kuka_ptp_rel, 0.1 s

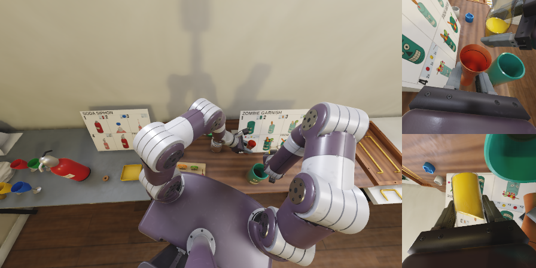R joints -3 26 34 131 18 -57 -33, 428 -227 187, 70 -22 -67, -15 88 -45, 60. L joints -21 16 72 74 -63 -44 -160, 427 -96 164, 28 -76 -58, -94 -34 0, 33. Torso joints 854. Base. Camera 7 26 856, 49 21 -84, 38 -92 0

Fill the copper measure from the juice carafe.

R: PTP_REL {A1 -2.35, A2 -0.56, A3 -1.00, A4 0.76, A5 3.19, A6 1.05, A7 -3.80}
R: GRIP(49.3)
L: GRIP(23.6)
